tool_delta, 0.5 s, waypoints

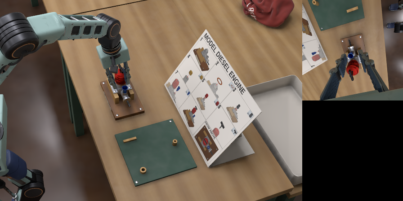R -55 1203 1100, 14 99 9, -92 16 -36, 37. Base. Camera 1382, 4 76 64, 100 -5 0

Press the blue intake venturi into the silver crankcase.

R536532455524496500500 B500500500
